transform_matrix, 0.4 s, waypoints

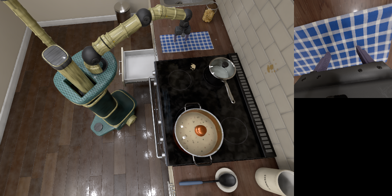R 687 -266 944, 0 0 -100, -72 69 0, 80. Camera -131 -643 1864, 26 26 -93, 65 -76 -3
matrix: -0.694 -0.720 0.002 0.687 -0.720 0.694 0.003 -0.266 -0.004 0.000 -1.000 0.944; gripper: 0.080

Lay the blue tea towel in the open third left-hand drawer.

matrix: -0.694 -0.720 0.001 0.687 -0.720 0.694 0.003 -0.266 -0.003 0.001 -1.000 0.943
